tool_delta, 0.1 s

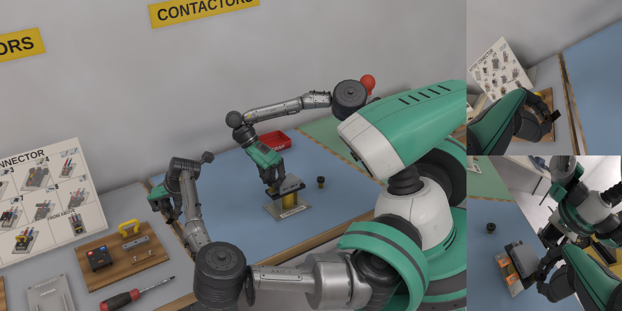R 45 778 1139, 0 100 0, 84 0 -55, 17, tips 12 28 124, 24 61 125, 6 60 124, -10 40 60, -21 40 55. L -240 774 1008, 0 100 0, 77 0 -64, 8, tips 15 -35 124, 23 -58 125, 6 -56 125, -10 -43 56, -22 -42 51. Base. Camera 896, -5 51 86, 100 9 0

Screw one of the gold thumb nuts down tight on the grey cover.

R500501499500500517485t507522493i497489496m500493497r500501497l500500499 L500500500500500500492t501489497i499507497m500505497r500500500l500500500 B500500500
